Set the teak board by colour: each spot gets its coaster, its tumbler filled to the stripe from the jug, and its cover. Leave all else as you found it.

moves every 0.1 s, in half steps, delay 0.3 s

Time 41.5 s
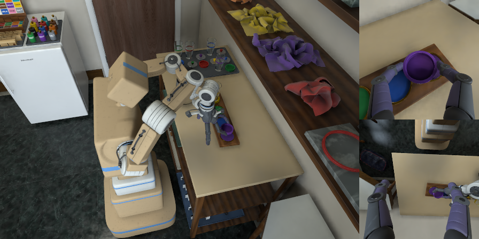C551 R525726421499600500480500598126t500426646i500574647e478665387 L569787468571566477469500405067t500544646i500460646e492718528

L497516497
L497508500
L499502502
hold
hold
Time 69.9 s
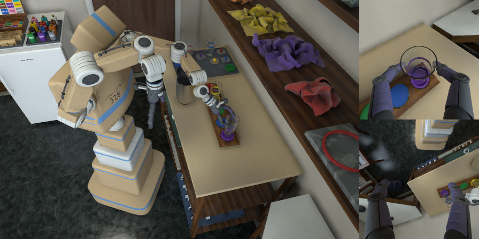C551 R475694419500600501530500595126t500426646i500574647e419635415 L570761462572561466457500410058t500537646i500463646e499705537

hold
hold
L497496503
hold
L497496503
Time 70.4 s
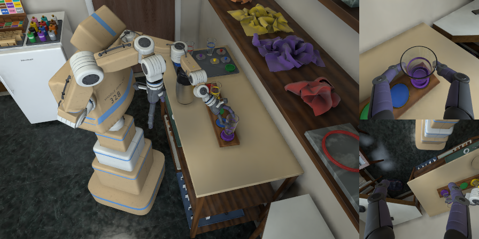C551 R475694419500600501530500595126t500426646i500574647e419635415 L570761462572561466457500410058t500537646i500463646e499705537

hold
hold
L493508502500500497500
L492522503
L492532503500500497500
L496530502
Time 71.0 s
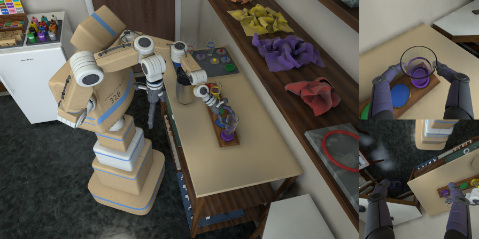C551 R475694419500600501530500595126t500426646i500574647e419635415 L570761462572561466457500410058t500537646i500463646e499705537

L497522500498502499500
L496518502
L496508502
hold
hold
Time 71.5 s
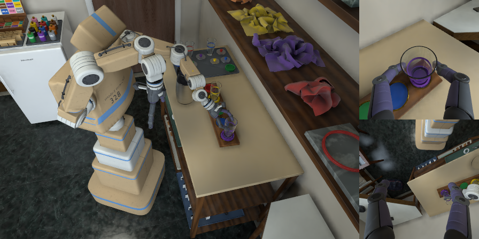C551 R475694419500600501530500595126t500426646i500574647e419635415 L569769462573559465457500410058t500537646i500463646e499709538

hold
Lt500491499i500514498
Lt500501500i500501500
Lt500502500i500498500
Lt500504500i500496500
Lt500510500i500490500
Lt500511500i500489500
Lt500507500i500492500
Li500497500
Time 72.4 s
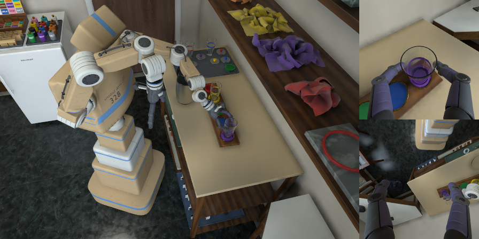C551 R475694419500600501530500595126t500426646i500574647e419635415 L569770462573559465456500410063t500540646i500460647e499710538

hold
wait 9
L499484502
L499458502
L501438514500496500500
L504434538502488501500
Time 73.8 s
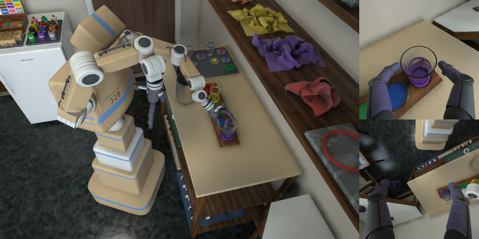C551 R475694419500600501530500595126t500426646i500574647e419635415 L569770462573559465456500410083t500550646i500451647e499710538

L512444566500482503500
L518464589500476503500
L519482603500472503500
L518486611502470504500
L514490610502472504500
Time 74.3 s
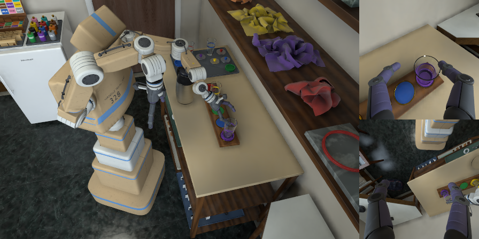C551 R475694419500600501530499595126t500426646i500574647e419635415 L571757469575560470463500407083t500550646i500451647e501703543

L513492611502472504500
L510494611500472503500
L508494610500470503500
L507494612500470503500
L504494609500472503500
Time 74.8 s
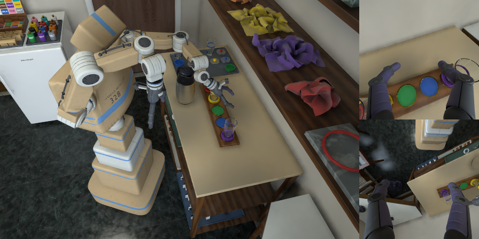C551 R475694419500600501530500595126t500426646i500574647e419635415 L575755497578562489486500401083t500550646i500451647e502701557

L501494612502472504500
L498494609502472504500
L495494607500472503500
L493494610500470503500
L491496611500470503500
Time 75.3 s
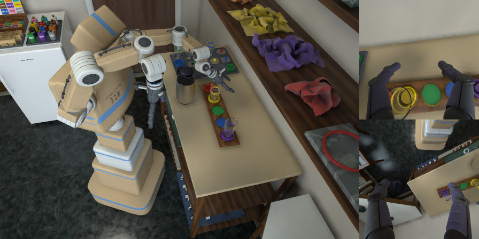C551 R475694419500600501530500595126t500426646i500574647e419635415 L577754527576564508511499401083t500550646i500451647e500700570

L490496607500472503500
L488496606499472502500
L485494606499472502500
L481496608500472503500e487478534
L480496606500472503500e485470529
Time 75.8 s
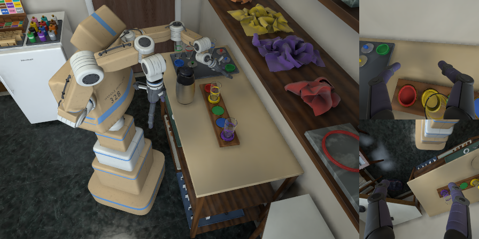C551 R475694419500600501530500595126t500426646i500574647e419635415 L576754556570566526536499407083t500550646i500451647e497699581

L478494608499472502500
L477496604499472502500
L473496608500472503500
L473496606500472503500
L470496603499472502500
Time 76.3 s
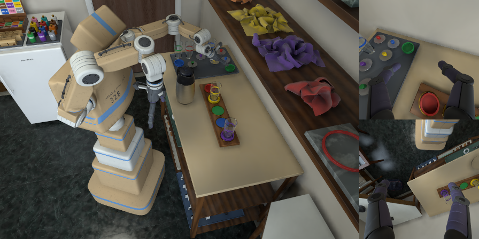C551 R475694419500600501530500595126t500426646i500574647e419635415 L571754585560568541557499418083t500550646i500451647e492695592

L467496603499472502500
L464496606499472502500
L464498603499472502500
L461498601499472502500
L458498601497470503500
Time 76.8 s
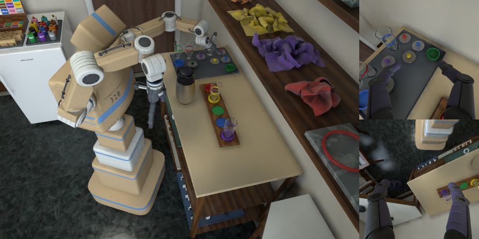C551 R475694419500600501530500595126t500426646i500574647e419635415 L564754613547570554576499435083t500550646i500451647e486696601

L458496598499470502500
L459496594499472502500
L461496582499476502500
L468496562500482500500
L480494536500490500500
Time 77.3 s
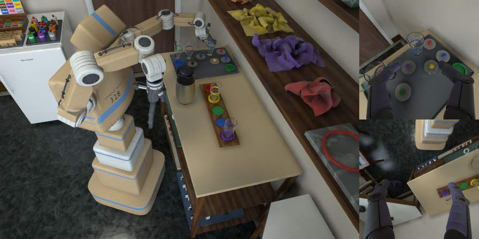C551 R475694419500600501530500595126t500426646i500574647e419635415 L554754640530572562590500457083t500550646i500451647e481696606

L488494514
hold
hold
hold
hold
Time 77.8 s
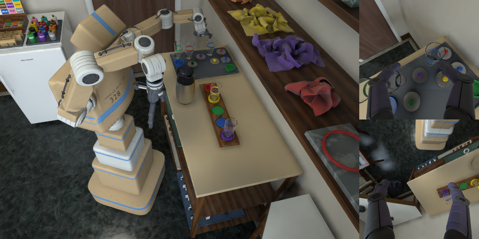C551 R475694419500600501530500595126t500426646i500574647e419635415 L547754654521574565595500469083t500550646i500451647e480696607

hold
hold
L497496495
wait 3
B498502497
B494506490
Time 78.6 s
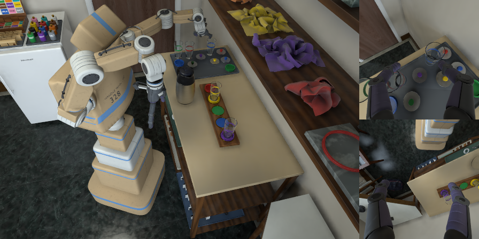C551 R475694419500600501530500595126t500426646i500574647e419635415 L547754654521573565595500469083t500550646i500451647e480696607

B488513479
B482520468
B476526458
B471532450
B468536442
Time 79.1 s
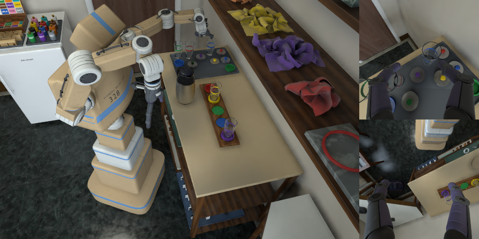C551 R472694420499600501533500594126t500426646i500574647e416635418 L551754652523573564594500467083t500550646i500451647e481696608

B465540437
B463542434
B463543434
B464542435
B466540438
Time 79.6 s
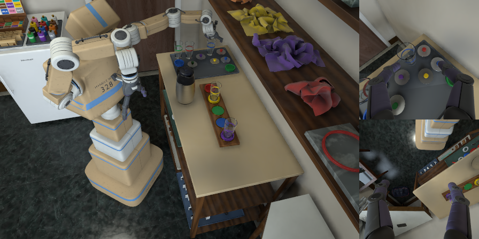C551 R449694430500600501550500587126t500426646i500574647e394635437 L570754643534573559586500450083t500550646i500451647e494696612

B470534445
L497494495501500498500 B473531450
B477525460
B483518472
B490511482
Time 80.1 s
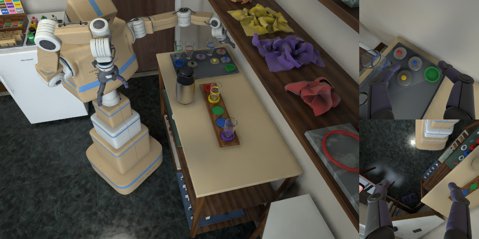C551 R425694446500600501568500573126t500426646i500574647e373635465 L590755628546573550573500432083t500550646i500451647e509696614

hold
hold
hold
hold
hold
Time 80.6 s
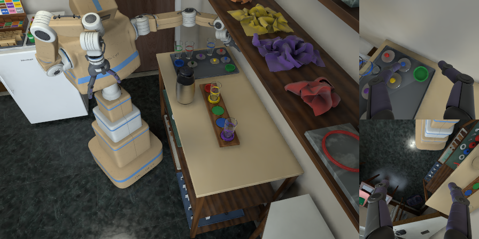C551 R417694454500600501575500567126t500426646i500574647e366635478 L598754619551573546566500425083t500550646i500451647e516696613

hold
hold
hold
L496518499
L497544500
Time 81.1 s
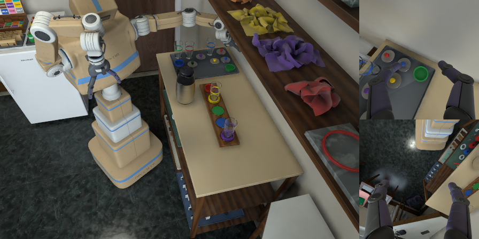C551 R417694454500600501574500567126t500426646i500574647e366635478 L598754620551573546567500425083t500550646i500451647e516696614

L497570500
L497584500
L496590499
L496586499
L497568497
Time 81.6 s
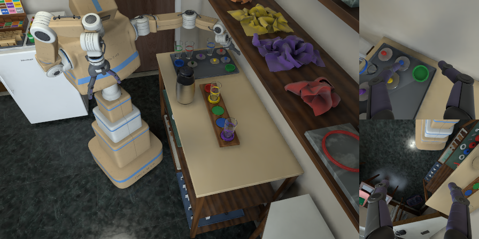C551 R417694454500600501574500567126t500426646i500574647e366635478 L598763619551573546567500425083t500550646i500451647e516700613

L497548500
L496524499
L496506499
hold
hold
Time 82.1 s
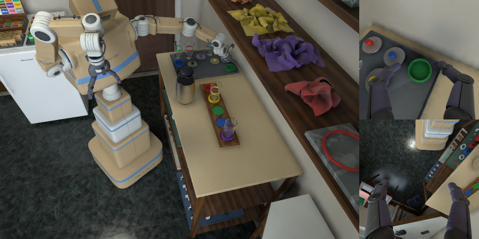C551 R417694454500600501574500567126t500426646i500574647e366635478 L598783619551573546567500426083t500550646i500451647e517709608

hold
L496510502
L494526500499500502500
L494538500
L496540499
L494536500
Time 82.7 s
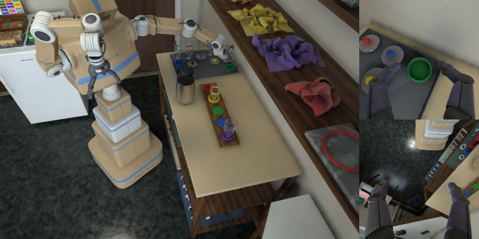C551 R417694454500600501574500567126t500426646i500574647e366635478 L598786619551573546567500425083t500550646i500451647e517710607

L494528500
L494512500
hold
hold
hold
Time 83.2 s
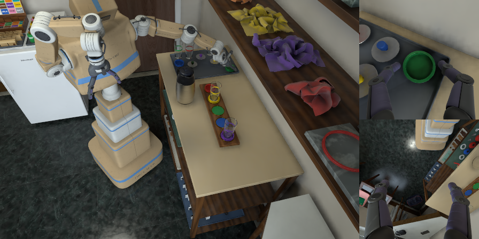C551 R417694454500600501574500567126t500426646i500574647e366635478 L598796619550574545567500425083t500550646i500451647e516717601

hold
Lt500494500i500504500
hold
Li500504500
Li500505500
L494496500
Lt500498500i500505500
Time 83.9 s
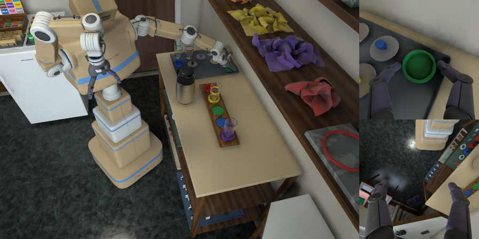C551 R417694454500600501574500567126t500426646i500574647e366635478 L598797619550574545567500425076t500546646i500453647e516718601

Lt500496500i500505500
Lt500497500
Lt500492499i500513498
Lt500487499i500520497
L494490500t500486499i500521497
L494468498500502500500t500484498i500522497
L493440496500506500500
L486410488500512500500
L479394479500516500500
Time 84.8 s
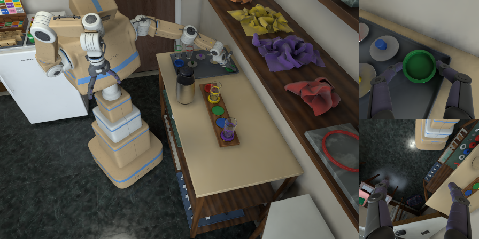C551 R417694454500600501574500567126t500426646i500574647e366635478 L598797619550574545567500425067t500543646i500459646e516718601

L470392461500520500500
L463402447500520500500
L455410435500520500500
L452420430500520500500
L454436431500518500500e502476491
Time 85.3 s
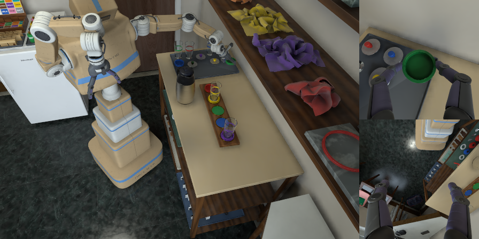C551 R417694454500600501574500567126t500426646i500574647e366635478 L595776614555573539558500418067t500542646i500458647e515704617

R496498502e506502502 L457450434500514500500e507458477
L458458435502514501500e506442468
L452456427502516501500e504424459
L443454416500518503500e500418450
L438456413499518502500e496422446
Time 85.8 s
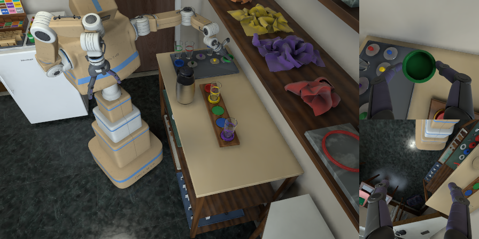C551 R417694454500600501574500567126t500426646i500574647e366635478 L584758596562573529543499410067t500542646i500458647e514696620

L436462408499518502500e494432439
L435470407502520501500e494444434
L436474406502520501500e492454430
L434478401499520502500e486452424
L434482401499520502500e481454423
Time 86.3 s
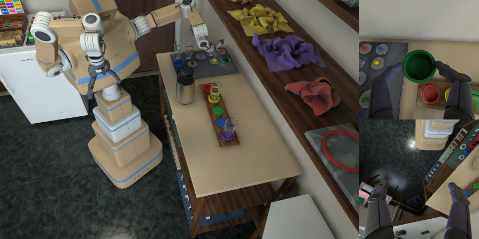C551 R417694454500600501574500567126t500426646i500574647e367635478 L571748575566573518528499404067t500542646i500458647e514677608

L435486404500520500500e478462421
L433488403499522502500e470462419
L433492403500522503500e468470417
L435496404500520500500e470484421
L437502404500520500500e471498423
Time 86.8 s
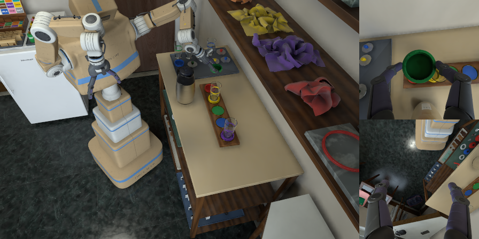C551 R417694454500600501574500567126t500426646i500574647e367635478 L556744550568573507510500401067t500542646i500458647e510665589

L436506403499522502500e470504424
L436508403499522502500
L436514406500520500500
L436520406500520500500
L438524407499522502500
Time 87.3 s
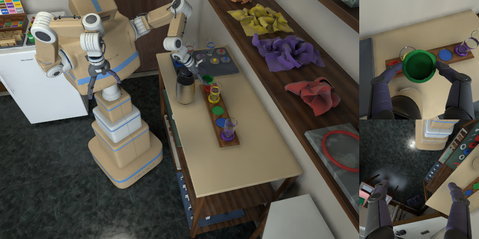C551 R417694454500600501574500567126t500426646i500574647e367635479 L540744524568573494491500400067t500542646i500458647e502661568

L438530410497522500500
L441536412498522499500
L442544414498522499500
L444552418500522500500
L447564423499522502500
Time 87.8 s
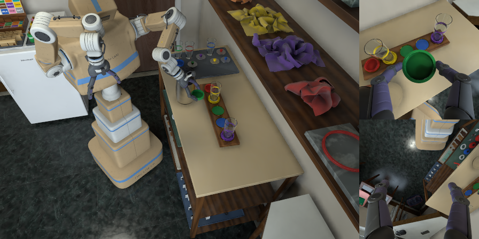C551 R417694454500600501574500567126t500426646i500574647e367635479 L524750499565574482473500404067t500542646i500458647e493666550

L455576432497522500500
L465586449497520500500e494584471
L473588464498520499500e512598486
L486578480498516499500e518588497
L495558493498512499500
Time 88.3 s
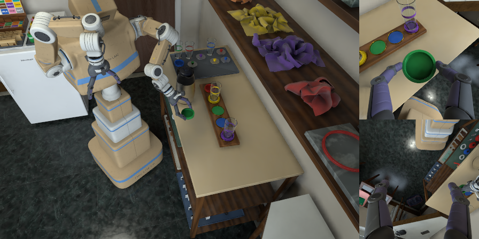C551 R416694454500600501574500567126t500426646i500574647e367635479 L510766477561574470456500410067t500542646i500458647e484680536

L499530502
hold
L500498503
hold
hold
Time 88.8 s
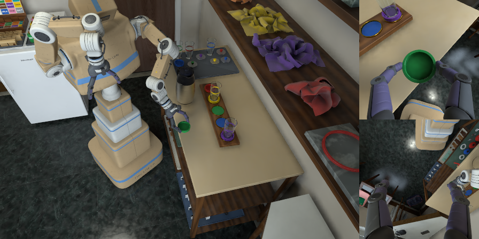C551 R416694454500600501574500567126t500426646i500574647e366635478 L506784471557573463445500416067t500542646i500458647e485697533

hold
hold
hold
L502498504
L503498505
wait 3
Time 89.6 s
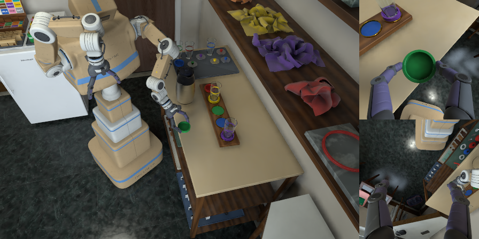C551 R416694454500600501574500567126t500426646i500574647e366635478 L507784471557573463445500416067t500542646i500458647e486697534

B501499502
B504495508
B508489518
B513482528
B517476537
B521472545
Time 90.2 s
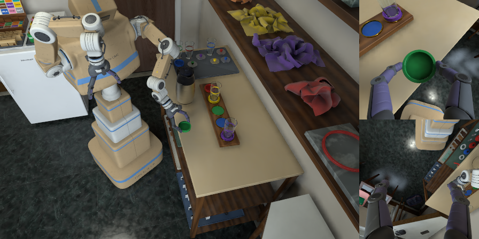C551 R417694454500600501574500567126t500426646i500574647e367635477 L508784472557573463446500416067t500542646i500458647e486697534

B526467554
B530462562
B534458569
B536455573
B539452579
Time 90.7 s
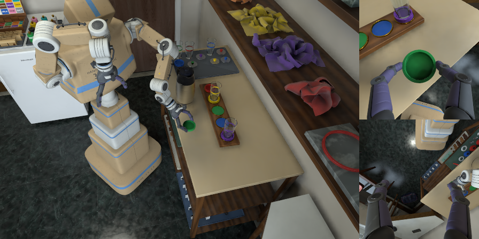C551 R428694443500600501564500577126t500426646i500574647e375635459 L515784474562573471458500409067t500542646i500458647e485697532

B540451581
L497496503 B542449584
B542449584
B542449584
B542449584
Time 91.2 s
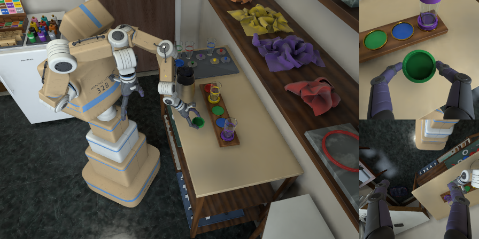C551 R453694427500600501541500591126t500426646i500574647e398635429 L529784480567573489484500401067t500542646i500458647e484697529

B540450581
B539452579
B537455574
B534459568
B530462562
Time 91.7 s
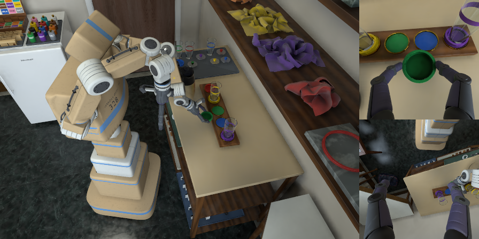C551 R485694418499600501511500599126t500426646i500574647e432635403 L542784491567573510515500401067t500542646i500458647e484697524

B526466555
B523470547
B519476539
B514482529
B509488520
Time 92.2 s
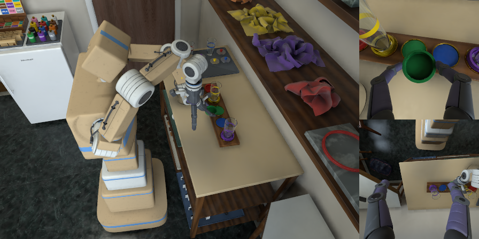C551 R512694418499600500488500599126t500426646i500574647e463635391 L549784502563573526538500407067t500542646i500458647e486697521

B504494510
hold
hold
hold
hold
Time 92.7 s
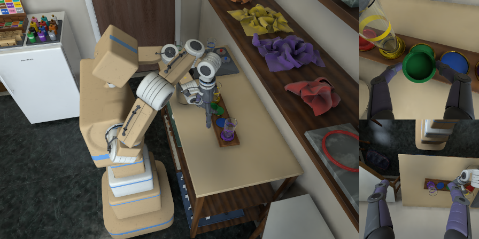C551 R522694420499600500478499598126t500426646i500574647e476635388 L551784507560573532546500411067t500542646i500458647e486697520

hold
hold
hold
L512502505
L528510508e502522501
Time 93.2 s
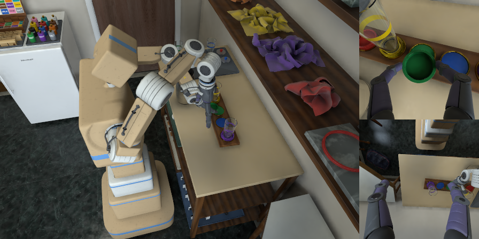C551 R522694420499600500478500598126t500426646i500574647e476635388 L551784508560573532546500411067t500542646i500458647e486697520

L538514511500502500500e500530503
L539512513e500530494
L532516509e499530489
L522522505e498534490
L512522505e497534497
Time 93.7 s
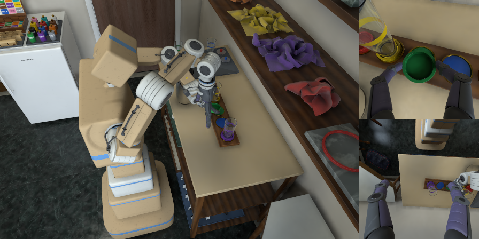C551 R522694420499600500478499598126t500426646i500574647e476635388 L556786509560573531546500411067t500542646i500458647e486701520

L502520501e497528497
L496510502e497516503
hold
hold
hold
